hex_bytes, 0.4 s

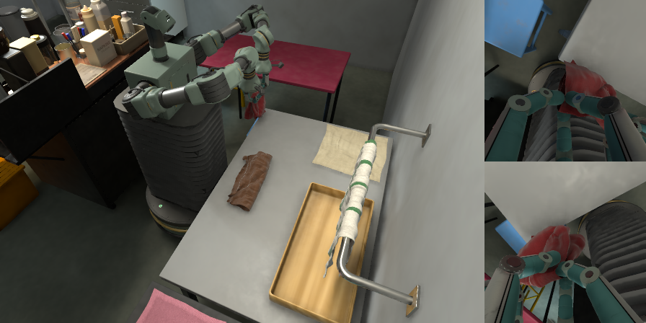R 5 867 1184, 6 99 13, -99 7 -9, 15, tips 0 -15 144, -10 -4 140, -16 10 143. L 51 871 1288, -6 99 -13, 59 -7 -80, 3, tips 0 9 145, 10 -5 143, -7 -6 145. Base. Camera 1769, -3 73 68, 100 4 0

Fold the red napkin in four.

73C9678AE800800800EB58008008008008008008008008007576918A8800800800FFF800800800800800800800800800800800800
